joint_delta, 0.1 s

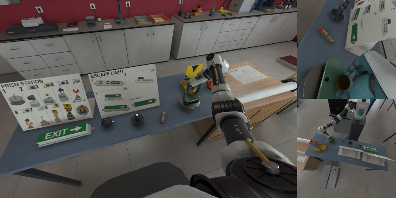R joints 47 38 53 64 -106 -87, 496 -465 127, 0 -1 -100, 26 96 -1, 18, tips 15 23 125, 15 69 126, 6 43 74, -10 40 66, -22 39 60. Torso joints 433. Base. Camera 69 -29 674, 63 -20 -75, -30 -96 0

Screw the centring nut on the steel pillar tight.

R499501501500500500482t503528491i506467488m500500497r500500497l501500497 B500500500
